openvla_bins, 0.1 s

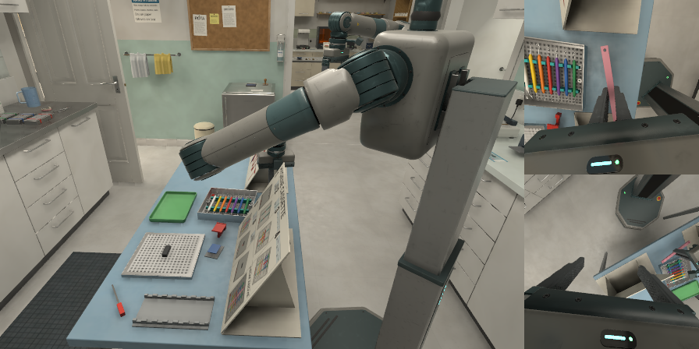R 294 -351 1285, -1 89 46, -67 33 -66, 128. L 48 71 1165, -1 89 46, 99 -7 14, 14. Base. Camera 682, 1 -89 -46

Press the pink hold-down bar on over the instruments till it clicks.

128 128 128 128 128 128 255 121 130 123 127 114 121 0 128 128 128
